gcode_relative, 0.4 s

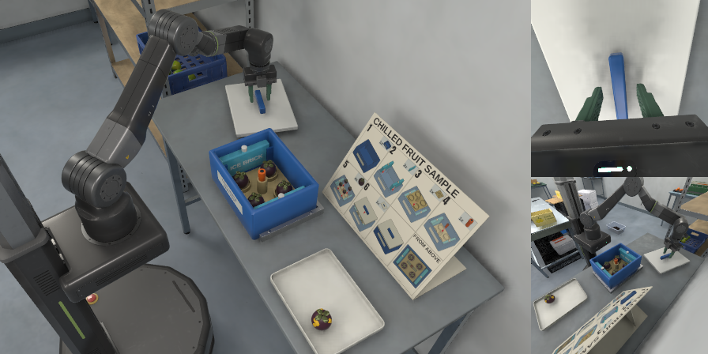R 722 192 58, 0 0 -100, 90 -43 0, 50. Base. Camera -70 -905 1130, 40 54 -74, 80 -60 0

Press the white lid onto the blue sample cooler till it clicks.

G91 G1 X-0.5 Y0.3 Z-15.8
